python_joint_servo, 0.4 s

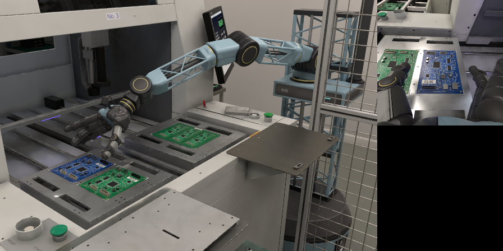R joints 10 73 -20 38 73 23 29, 1196 -260 941, 85 -2 -53, -3 -100 0, 144, tips 0 -85 176, 30 125 157, 0 83 178, -30 115 165. Torso joints 456. Camera 1904 736 1472, -72 -59 -36, -63 78 0
arm.servo_j([0.167, 1.280, -0.349, 0.664, 1.266, 0.393, 0.502])
arm.gripper.move(0.144)
arm.move_thumb(0.000, -0.085, 0.176)
arm.move_index(0.030, 0.125, 0.157)
arm.move_middle(0.000, 0.083, 0.178)
arm.move_ring(-0.030, 0.115, 0.165)
torso.move(0.456)

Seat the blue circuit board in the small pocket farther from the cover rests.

arm.servo_j([0.066, 1.066, -0.422, 0.974, 1.240, 0.411, 0.535])
arm.move_thumb(0.000, -0.086, 0.176)
arm.move_ring(-0.030, 0.121, 0.160)
